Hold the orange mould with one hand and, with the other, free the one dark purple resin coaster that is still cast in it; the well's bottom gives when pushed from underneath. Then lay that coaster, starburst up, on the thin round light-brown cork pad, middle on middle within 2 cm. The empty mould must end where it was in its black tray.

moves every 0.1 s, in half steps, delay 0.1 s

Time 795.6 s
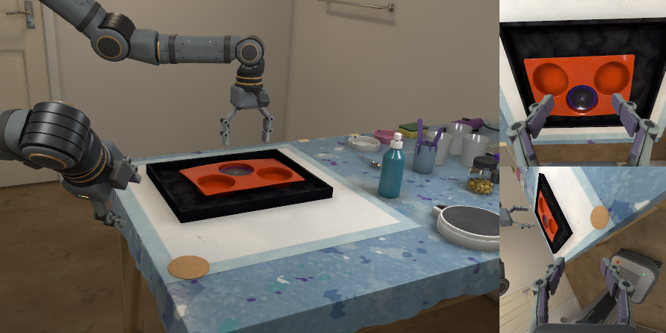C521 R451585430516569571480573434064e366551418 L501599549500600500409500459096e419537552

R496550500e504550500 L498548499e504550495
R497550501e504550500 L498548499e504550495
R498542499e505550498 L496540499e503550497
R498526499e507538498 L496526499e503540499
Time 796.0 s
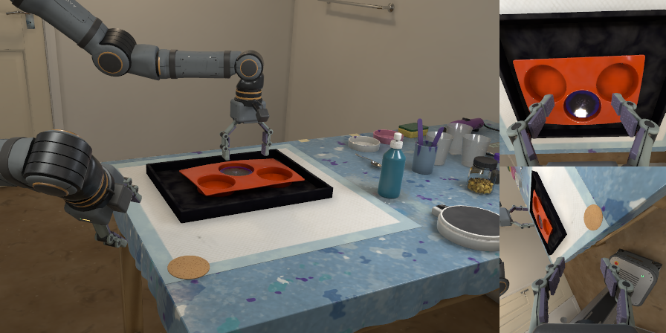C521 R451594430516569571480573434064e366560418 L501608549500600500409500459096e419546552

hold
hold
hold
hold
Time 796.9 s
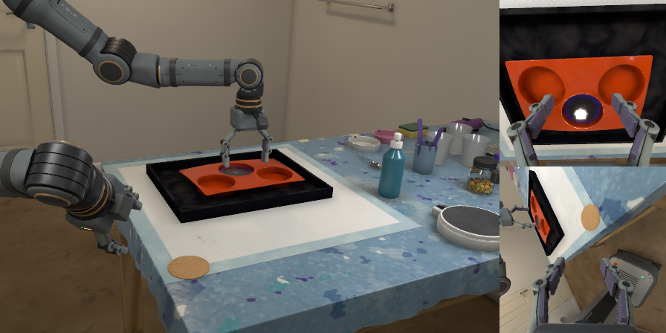C521 R451596430516569571480573434064e366565418 L501613549500600499409499459096e420551552

L498554499503500499500
L496546499
L496528499
L496512499
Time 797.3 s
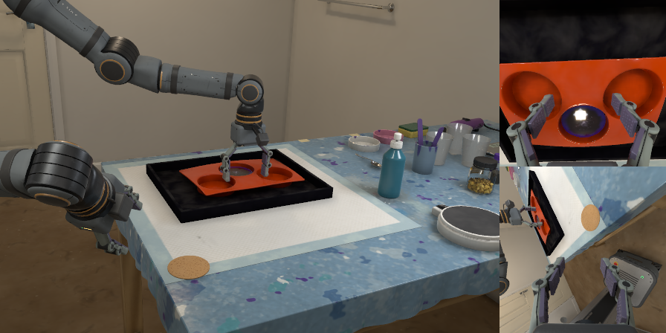C521 R451596430516569571480573434064e366565418 L502623549499600500409499459096e421550549

hold
L496498499501500498460
L496496499500500500460
L496496499500500500460
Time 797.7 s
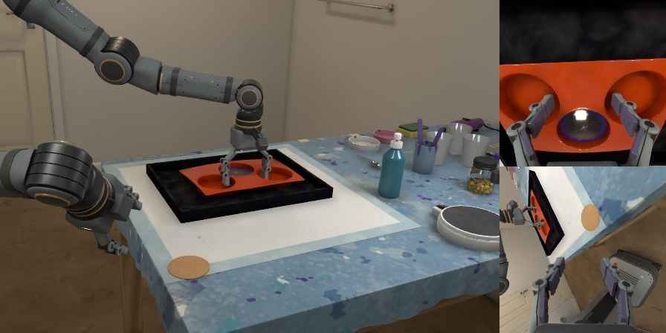C521 R451596430516569571480573434064e366565418 L502625549500600500409500459096e422550548

L496496499500500500460
L496498500500500500490
L496500500500500500490
L496500500500500500490
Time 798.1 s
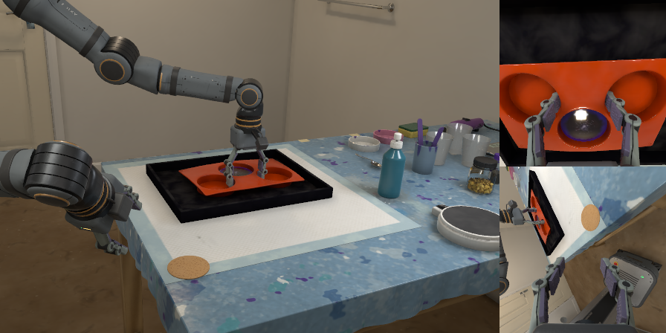C521 R451596430516569571480573434064e366565418 L502624549500600500409500459075e422550548

L496500500500500500490
hold
hold
hold
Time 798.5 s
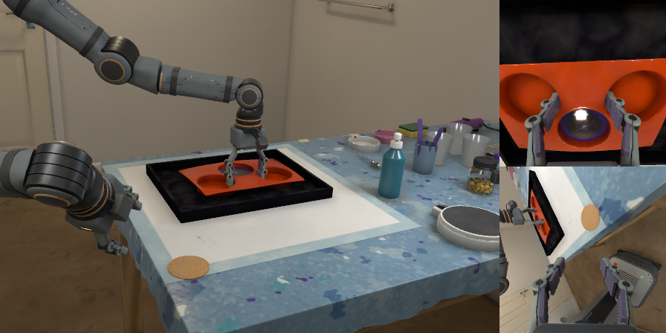C521 R451596430516569571480573434064e366565418 L502624549500600500409500459074e422550548

hold
R502494501511502500500 L500476500
R506490500521504502500 L503448499498500499500
R512484498532508502500 L504408491
R513478494538510502500 L501384477496500500500
R514470491543514500500 L501390442491500501500
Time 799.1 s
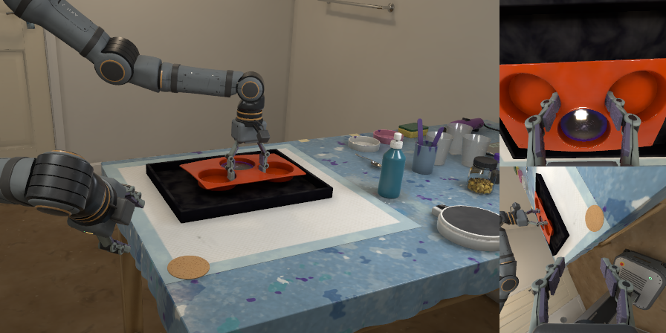C521 R452595430517562577478578442064e367564416 L502618549500600500409500459074e421551550

R516468487545516500500 L505410410484502502500
R517466483545516500500 L510438381480502503500
R521466480545516500500 L513454368478504502500
R520466478545516500500 L512462365478504502500
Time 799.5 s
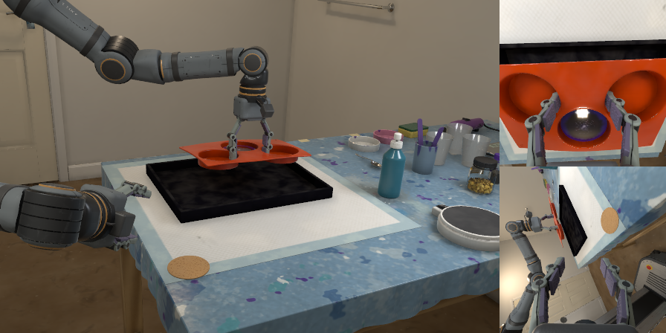C521 R456590429523541588474590466064e367562411 L504602536500600492409497459074e422549548

R520464478543518500500 L509460364478504500500
R517464479542518502500 L506454365480504501500
R518464481544518502500 L501450367480506501500
R519466479545516500500 L498446368480508503500
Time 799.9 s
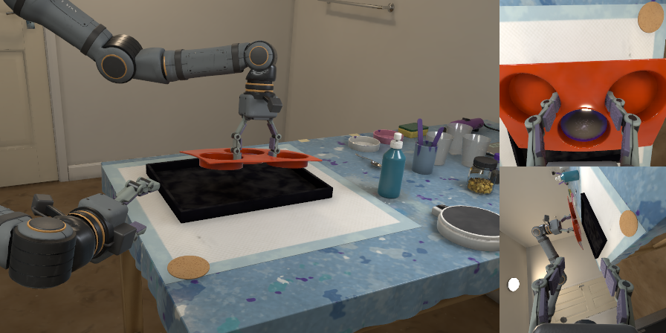C521 R460585425532517593471595493064e369559407 L506596513498598480408491462074e426547537

R521468480545516500500 L493446370480508503500
R521466480545516501500 L490442372482508502500
R520466482544516502500 L487440375484508502500
R518464481545516500500 L483434375484510502500
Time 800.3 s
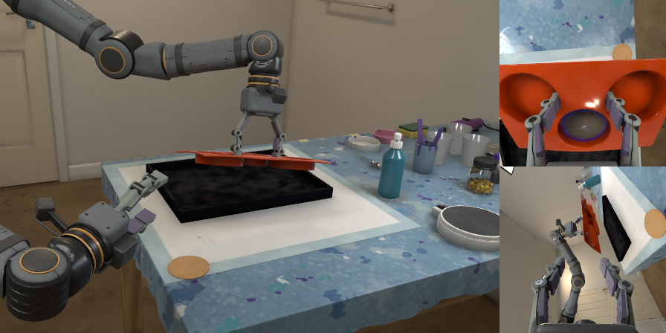C521 R464579421541492591471593521064e372556405 L506587491496595469407485468074e429542526

R518466481543518500493 L477432377484510502500
R518466481543518500500 L474430380484510502500
R518466481542518502483 L469430382486510503500
R518464481545518500500 L466428385488512502500
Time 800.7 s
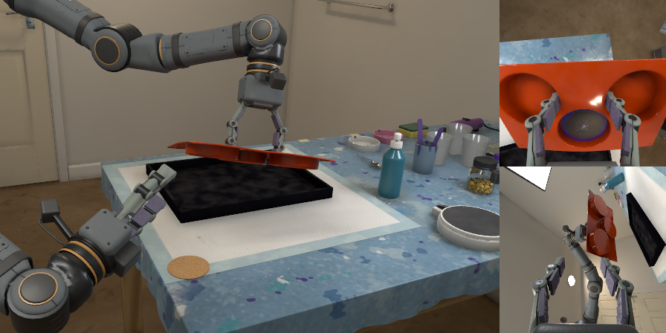C521 R468574418550470581474584547064e375554406 L503577469493592460405481475074e430537516

R518464481545518500477 L461426386488512502500
R518466481545518500500 L455424390488512502500
R517464483544516502477 L452424393488512502500
R521458491544516502500 L447422395491514501500
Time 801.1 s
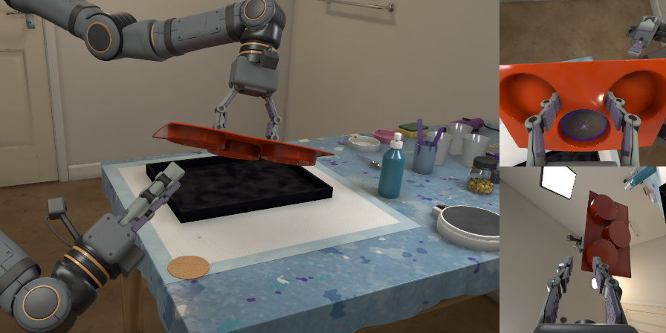C521 R472569414557450565479568570033e377552407 L497565449488588455404478483074e430529506

R522448498540514501489 L443422398491514501500
R516440508532510500500 L437424402491514501500
R509440516520506499500 L438428411493512502500
R500456517 L443440426493512502500
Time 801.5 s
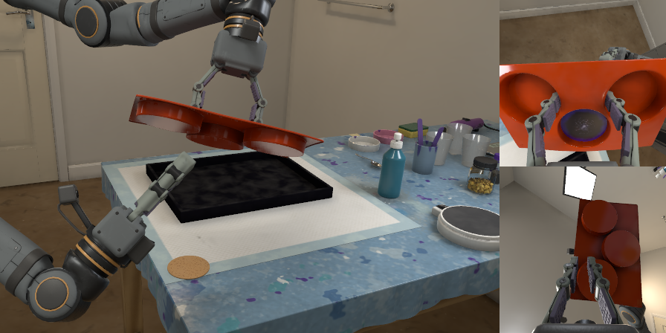C521 R476562413562438547485549586017e374558413 L489552431484586452403477491074e428522497

L453452445
R496492505500502500500 L469470469497506501500
hold
hold
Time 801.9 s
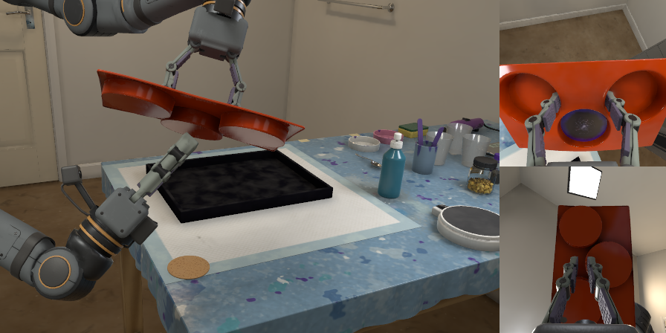C521 R477556414563436544486546588017e370562417 L480544419481584450403476497074e425517492

hold
R497496503
hold
hold
